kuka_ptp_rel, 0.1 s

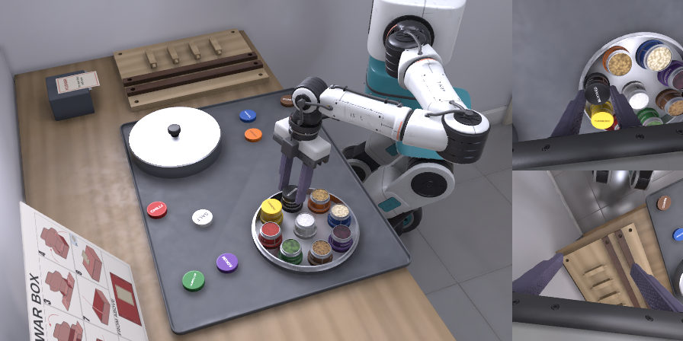R joints 125 17 -107 67 -57 98 -133, 514 -107 253, 0 0 -100, 0 100 0, 128. L joints 82 116 -80 131 86 -86 71, 252 498 55, 9 12 -99, -82 58 0, 46. Torso joints 268. Base. Camera 100 1378 983, 19 -69 -69, -97 -25 -1

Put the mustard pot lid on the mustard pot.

R: PTP_REL {A1 0.03, A2 0.11, A3 0.01, A4 0.13, A5 0.00, A6 -0.03, A7 0.02}
L: PTP_REL {A1 0.01, A2 0.03, A3 0.06, A4 0.10, A5 0.01, A6 -0.05, A7 0.06}
L: GRIP(57.9)
